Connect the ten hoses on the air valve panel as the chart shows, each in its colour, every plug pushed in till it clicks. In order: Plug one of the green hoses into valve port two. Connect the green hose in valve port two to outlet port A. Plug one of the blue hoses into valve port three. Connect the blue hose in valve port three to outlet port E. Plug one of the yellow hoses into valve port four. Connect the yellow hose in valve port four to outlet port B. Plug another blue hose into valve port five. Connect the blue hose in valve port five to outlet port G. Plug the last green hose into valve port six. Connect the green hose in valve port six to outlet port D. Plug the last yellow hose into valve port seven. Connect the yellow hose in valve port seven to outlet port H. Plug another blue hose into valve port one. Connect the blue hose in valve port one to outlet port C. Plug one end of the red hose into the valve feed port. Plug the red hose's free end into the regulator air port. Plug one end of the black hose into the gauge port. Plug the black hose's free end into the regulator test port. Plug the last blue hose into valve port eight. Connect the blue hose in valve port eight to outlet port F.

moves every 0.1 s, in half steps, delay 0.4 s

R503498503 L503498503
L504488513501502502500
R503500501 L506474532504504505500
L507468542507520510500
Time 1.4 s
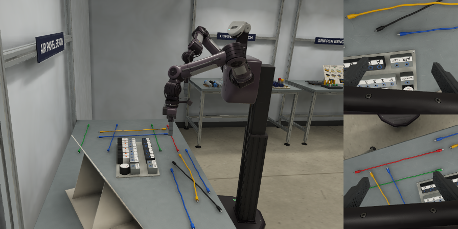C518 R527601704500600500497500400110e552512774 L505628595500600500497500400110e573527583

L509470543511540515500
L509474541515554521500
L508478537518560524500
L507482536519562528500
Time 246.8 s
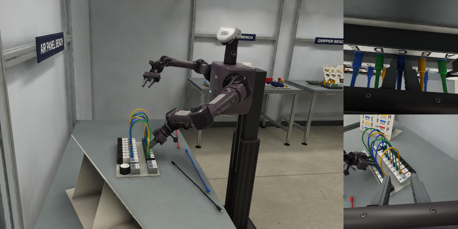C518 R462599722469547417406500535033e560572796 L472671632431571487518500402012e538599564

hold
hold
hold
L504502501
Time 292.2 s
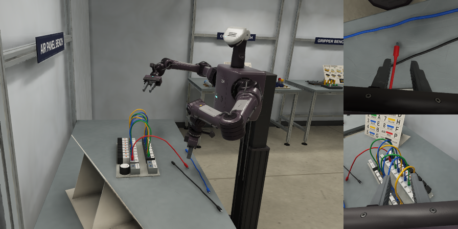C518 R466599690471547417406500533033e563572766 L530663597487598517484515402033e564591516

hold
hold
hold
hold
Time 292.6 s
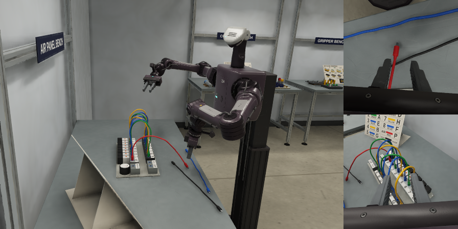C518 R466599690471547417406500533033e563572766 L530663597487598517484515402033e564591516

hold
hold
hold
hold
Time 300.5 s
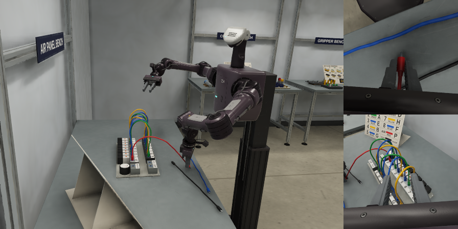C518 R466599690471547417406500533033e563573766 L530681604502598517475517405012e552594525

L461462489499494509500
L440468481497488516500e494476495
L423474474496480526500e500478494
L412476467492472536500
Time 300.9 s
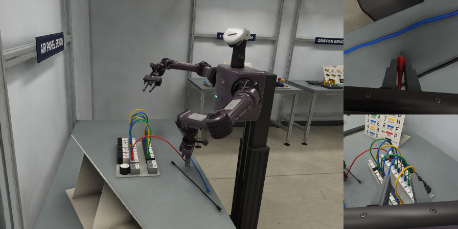C518 R466599690471547417406500533033e563573766 L527676603501599517475517405012e552592524

L411474463492468540500
L413472462491468545500
L411470463492470547500
L413470462490470547500e495498504
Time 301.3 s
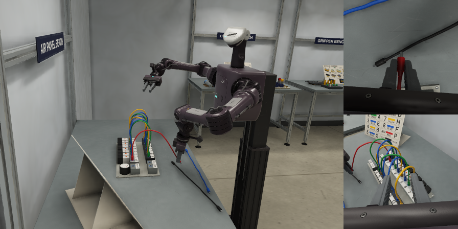C518 R466599690471547417406500533033e563573766 L512671598481597512487510401012e552588523

L421476468491474545500
L431486480493482538500
L453502485495490523500
L474512491497496509500
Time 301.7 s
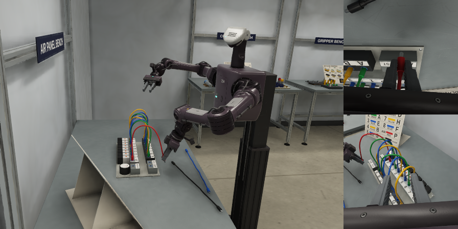C518 R466599690471547417406500533033e563572766 L492665590448586497509502400011e553587522

L491510497
hold
hold
hold
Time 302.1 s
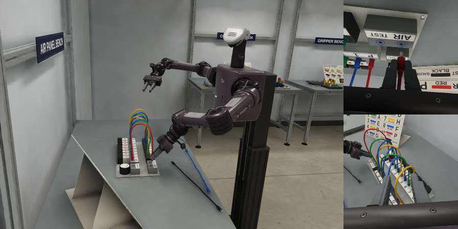C518 R466599690471547417406500533033e563572766 L480664587434574488518500402012e552589523

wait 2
L502500499501500502500
L502504499499500503500
L504506501499502503500
L504506501499502504500
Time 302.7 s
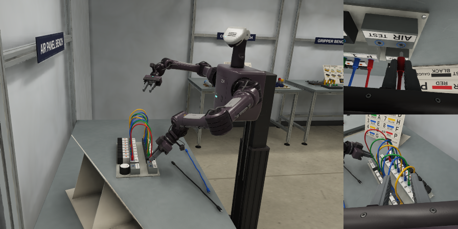C518 R466599690471547417406500533033e563572766 L480665587434574488518500402011e552589523

L503504501
L502504499
L504506499
L504508499
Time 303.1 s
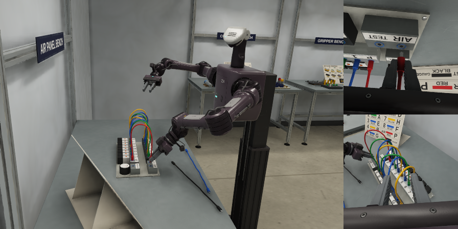C518 R466599690471547417406500533033e563572766 L480666587433573488517500402011e552589523

L502510499
L502510499501500502500e493496504
L502508499e493496504
L502508499e495500504
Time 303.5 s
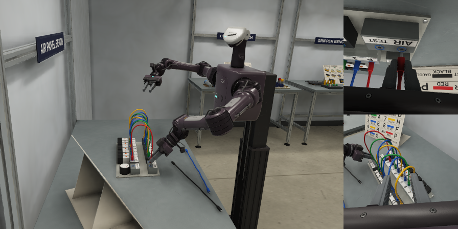C518 R466599690471547417406500533033e563572766 L480668587432572488517500402011e552589523

L504510499e497502505
L504512499e497502505
L504514499e495502506
L504516499
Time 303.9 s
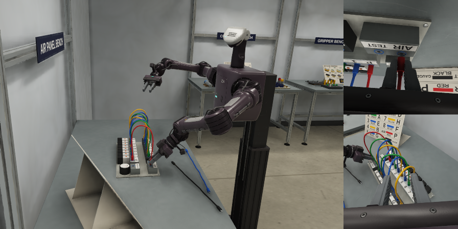C518 R466599690471547417406500533033e563573766 L480669587431572488517500402011e551589524

L502520499
L502520499
L504520499
L504524499
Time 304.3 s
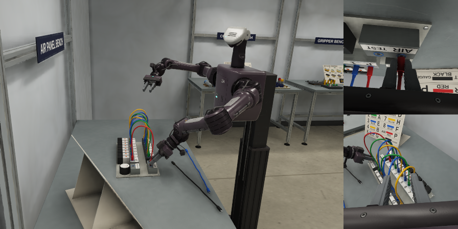C518 R466599690471547417406500533033e563573766 L480671587431571487518500402011e551589524

hold
L504520499
L504514499
L504510499
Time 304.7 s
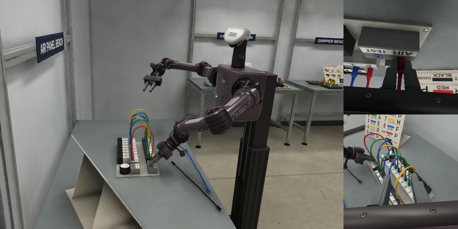C518 R467599690471547417406500533033e563572766 L480672587430570487518500402011e550589524

L504508499
L504506499
hold
hold
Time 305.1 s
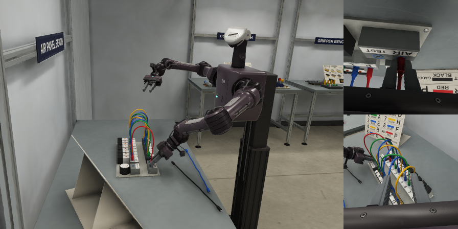C518 R466599690471547417406500533033e563573766 L480672587431571487518500402011e551589524

L504502499
L504498499499500498514
L504496499499500498512
hold
hold
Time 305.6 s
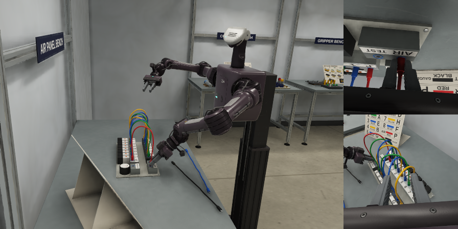C518 R466599690471547417406500533033e563573766 L480672587431571488517500402011e551589524

hold
hold
L502498499
L509488501
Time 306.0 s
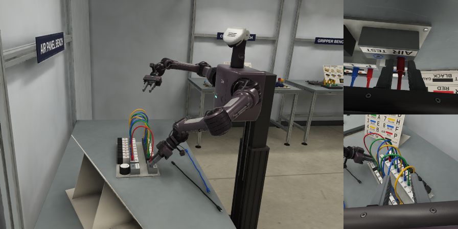C518 R466599690471547417406500533033e563573766 L480671587432572488517499402023e551589524

L521476502
L537462503e512498490
L546450506e510502491
L542454506494508502500
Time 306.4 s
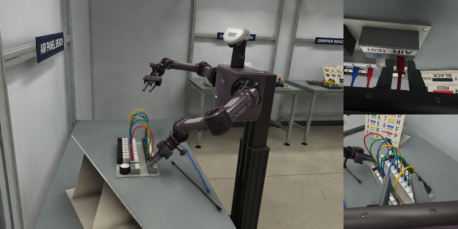C518 R466599690471547417406500533033e563573766 L481670587432572488517499402023e551590524

L535464504485518500500
L524478503474534498500
L517492501465550494500
L515498500463558495500e511438482
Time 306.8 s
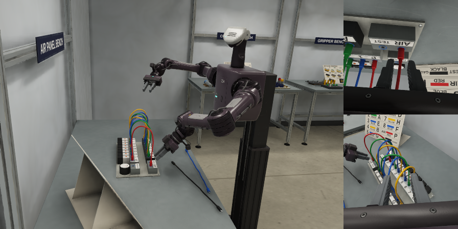C518 R466599690471547417406500533033e563573766 L489661589431571488515498401023e554589521

L513498502465560496500e515440483
L513498502466560500500e522450483
L513500502466562500500e531470480
L514500504465562503500e543498476
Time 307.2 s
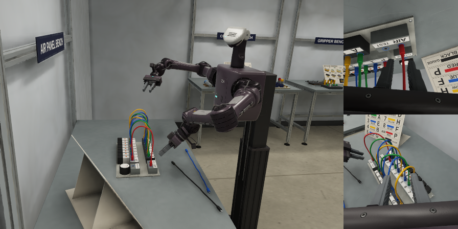C518 R466599690471547417406500533033e563572766 L493658590430572495480475405023e556580518

L516502503466562506500e550510474
L516502503467562508500e549512476
L516500503468562510500e543506482
L516502503466562513500e539506486
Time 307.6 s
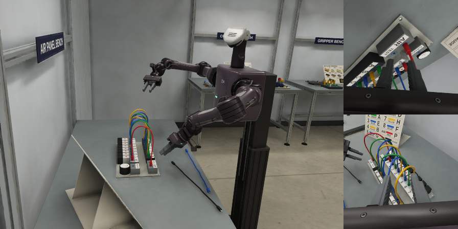C518 R466599690471547417406500533033e563573766 L496658591431572509442453434023e563574514

L516500503467562515500e535504491
L516502505467562515500e531508492
L516502505467560517500e529510493
L518502505469560520500e523500495
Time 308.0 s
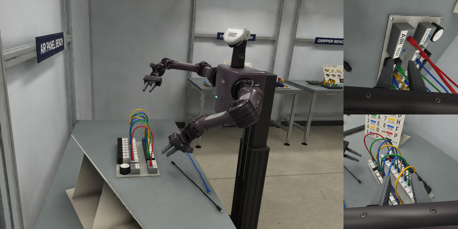C518 R466599690471547417406500533033e563572766 L499659592434571523425436481023e574576510

L519502507469560522500
L519502507469558522500
L519502507470558524500e518504497
L519502507470560526500
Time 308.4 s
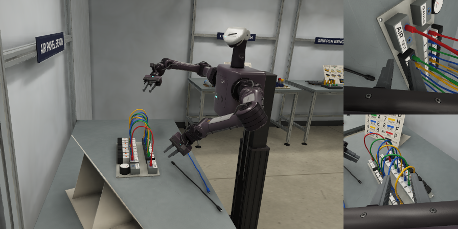C518 R466599690471547417406500533033e563572766 L502659593438570535437429531023e580577508

L519504507470558526500
L519502507471558528500
L519504507474558529500
L519504509474558531500
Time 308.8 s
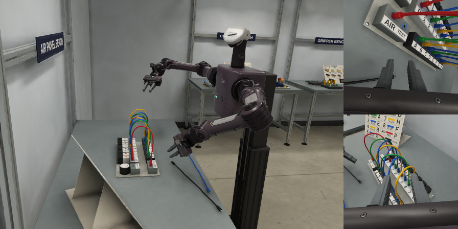C518 R466599690471547417406500533033e563572766 L506660595444569546474432569023e584577507

L522506510474556531500
L522508510475556533500
L520508510475558533500
L520510510477556534500
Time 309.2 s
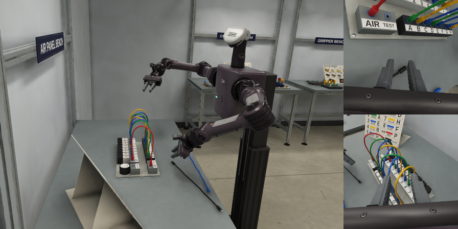C518 R466599690471547417406500533033e563572766 L510661597451568555522449583023e586576507

L521512512478554536500
L519514513479550534500e490512503
L514516512481540527500e489516504
L510524512488524516500
